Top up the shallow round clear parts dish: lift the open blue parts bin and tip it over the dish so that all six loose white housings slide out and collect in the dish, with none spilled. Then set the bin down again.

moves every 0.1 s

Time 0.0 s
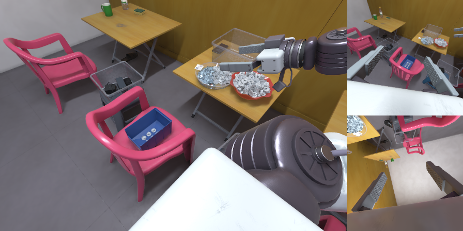C551 R544570364433544560434502425104e620570277 L417541294524536590594516469104e371549190

R500499499 L500499499
R500502499 L500502499
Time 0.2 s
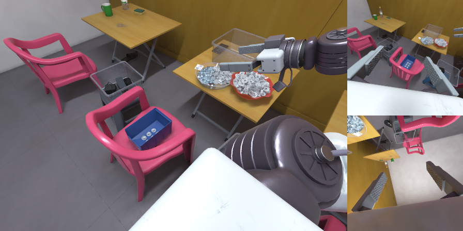C551 R544570364433544560434502425104e620570277 L417541295524536590594515469104e371549190

R500509499e500510500 L500509499e500510500
R500517499e500519500 L500519499e500519500
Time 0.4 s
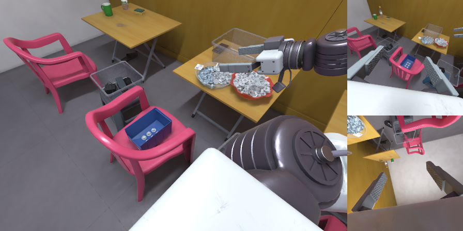C551 R544571364433544560434502425104e620569277 L417541295524536590594515469104e371548190

R500524499e500524500 L500525499e500525499
R500524499e500524500 L500524499e500525499
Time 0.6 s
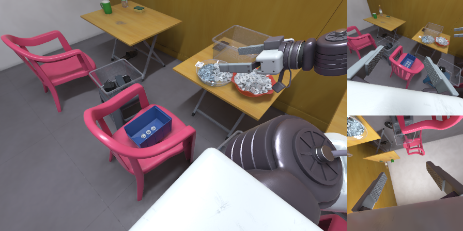C551 R543571364433544560434502425104e620569276 L417542295524536590594515469104e371549190

R501521499e500523501 L501520498e500523501
R501513499e500516502 L501513498e500516502
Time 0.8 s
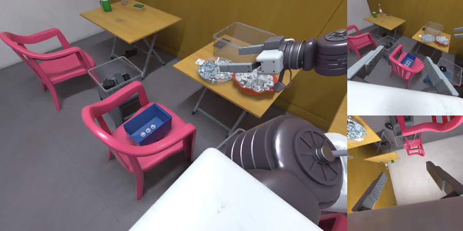C551 R544571364433544560434502425104e620570276 L417541294524536590594515469104e371549190

Re500507502 Le500507500
hold
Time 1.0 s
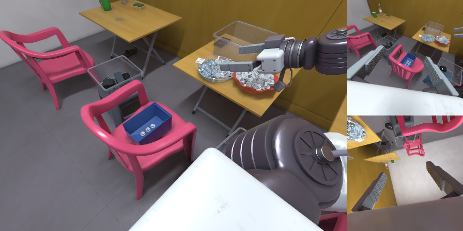C552 R544570364433544560434502425104e620570277 L417541294524536590594515469104e371549190

hold
L500500499
hold
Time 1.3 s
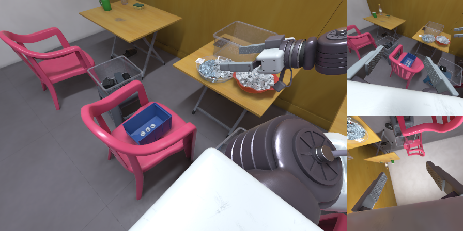C551 R544570364433544560434502425104e620570277 L417541294524536590594515469104e371549190

R500500499500500500460
R498500502499502501460
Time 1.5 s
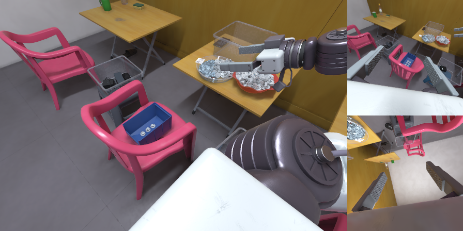C551 R544570364433544560434502425103e620570277 L417541294524536590594515469104e371549190

R496501506497505503460
R493503512494509506460
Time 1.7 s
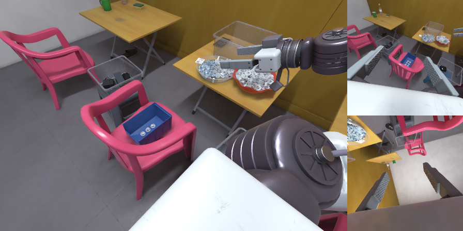C551 R543571365435544562431498428083e620570278 L417541294524536590594515469104e371549190

R491505517492513508462
R487508523489518511500
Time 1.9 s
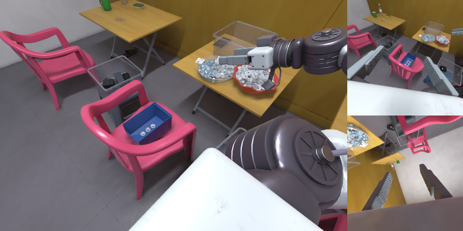C551 R541572369438544565425490435065e620570281 L417541294524536590594515469104e371549190

R484512527486521513500
R481516531483525515500
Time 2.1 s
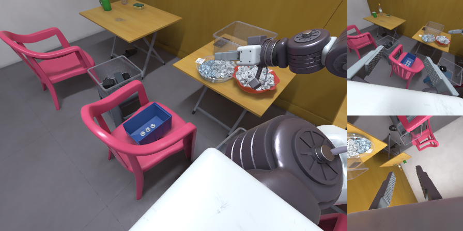C551 R537575375444545569417476449050e619568288 L417541294524536590594515469104e371549190

R480519532482528517500
R479523531481529517500
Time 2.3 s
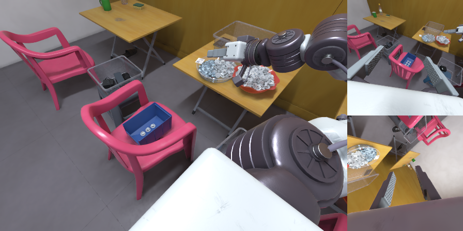C551 R533579382452548573413461469050e618563297 L417541294524536590594515469104e371549190

R479526530481529518500
R479529527481529517500
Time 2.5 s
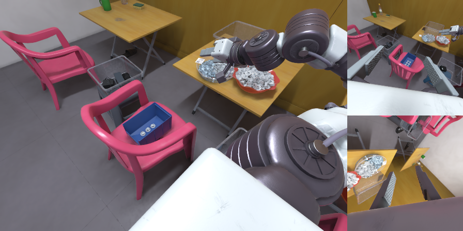C552 R530583386458552575414451486050e614557309 L417541294524536590594515469104e371549190

R479532525481530517500
R478535523481530517500
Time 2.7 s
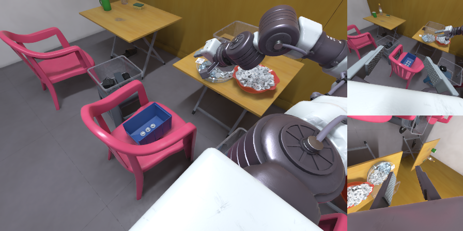C552 R525591393469559575422439516050e607552321 L417541294524536590594515469104e371549190

R478537521482530517500
R479539518481529517500
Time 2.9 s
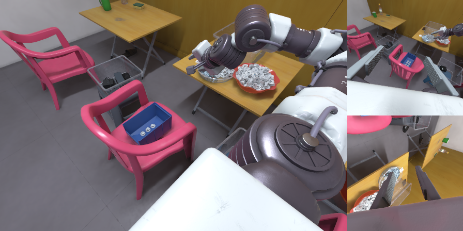C552 R521596396475563573432435533050e599550332 L417541294524536590594515469104e372549190

R478541516481529518500
R478544514481529518500
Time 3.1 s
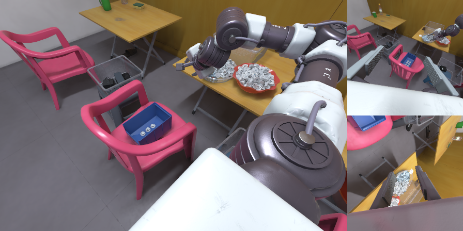C552 R517605399480570569448433553050e590550340 L417541294524536590594515469104e372549189

R477547512481530518500
R477549509481529517500
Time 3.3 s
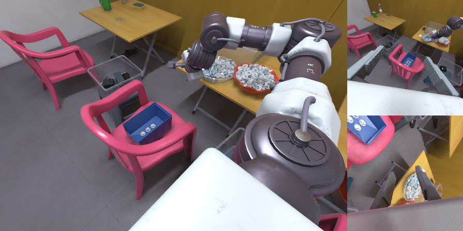C552 R511617403486578561475438574050e582551346 L417541294524536590594515469104e372549189

R476550507481529518500e462507521
R475552506481529517500
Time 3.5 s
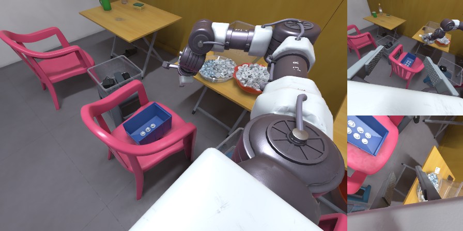C552 R507627404487584553497447585050e574552351 L417541294524536590594515469104e372549189

R474554505481529518500
R474558502481529518500
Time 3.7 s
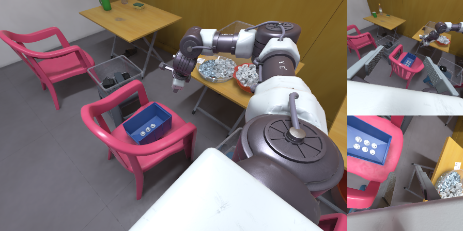C552 R501638405487589543520459589050e567555354 L417541294524536590594515469104e372549189

R475558501482528518500
R475556500483527517500
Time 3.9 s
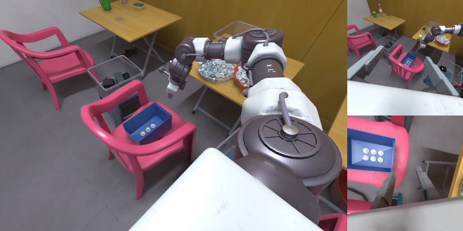C552 R496650405484592535541474587050e560560356 L417541294524536590594515469104e372549189

R476553499484524516500
R480546498487520513500e474525502
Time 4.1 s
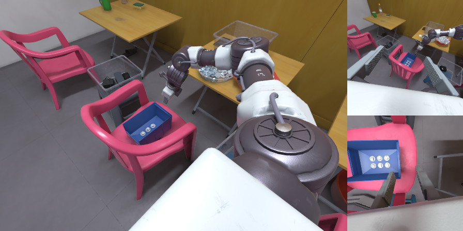C552 R493659405481594529554485583050e555565356 L417541294524536590594515469104e372549189

R484537498490517511500
R488525498493512508500
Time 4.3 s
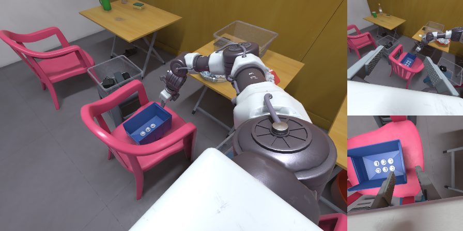C552 R489668405476594524566497575050e550570356 L417541294524536590594515469104e372549189

R493517498495508505500
R496508499498504503500
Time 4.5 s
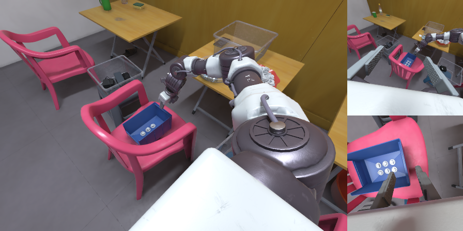C552 R488671405475594522570502572050e548572356 L417541294524536590594515469104e372549189

hold
hold
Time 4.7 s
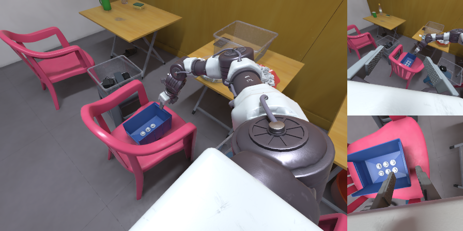C552 R487672405474594522570502571050e548573356 L417541294524536590594515469104e372549189

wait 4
R500498499
R500497499
